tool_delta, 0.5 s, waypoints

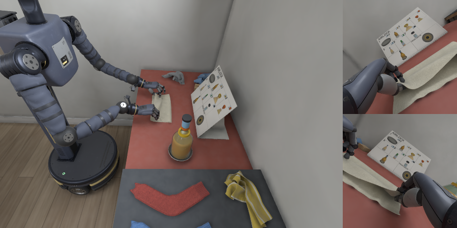R -31 781 803, 55 82 15, 82 -57 12, 0, tips 14 39 125, 21 51 126, 4 50 126, -12 47 122, -28 49 109. L -17 782 1003, 57 82 -10, -82 57 5, 0, tips 18 -34 126, 21 -46 120, 5 -35 92, -12 -81 122, -27 -83 109. Base. Camera 1572, 6 69 72, 100 -8 0

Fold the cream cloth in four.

R501494496499499499500t503518493i499489496m500495497r500500500l500500500 L500501499t499495499i499503499m501501499r500500500l500500500 B500500500
